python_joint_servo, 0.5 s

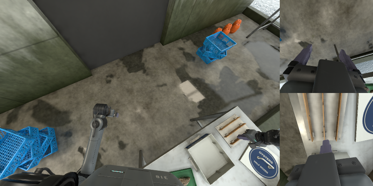R joints 42 88 -86 67 -48 15 121, 241 -734 113, -1 0 -100, -72 -69 0, 0. L joints -22 1 -1 123 4 -101 -2, 304 246 109, 0 0 -100, 0 -100 0, 94. Torso joints 612. Base. Camera 216 6 869, 37 4 -93, 10 -100 0
right.servo_j([0.725, 1.540, -1.505, 1.170, -0.833, 0.257, 2.107])
right.gripper.move(0.000)
left.servo_j([-0.378, 0.023, -0.026, 2.145, 0.063, -1.767, -0.029])
left.gripper.move(0.094)
torso.move(0.612)
base.move(0.000, 0.000, 0.000)

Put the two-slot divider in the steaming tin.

right.servo_j([0.728, 1.421, -1.493, 0.968, -0.855, 0.305, 2.171])
right.gripper.move(0.040)
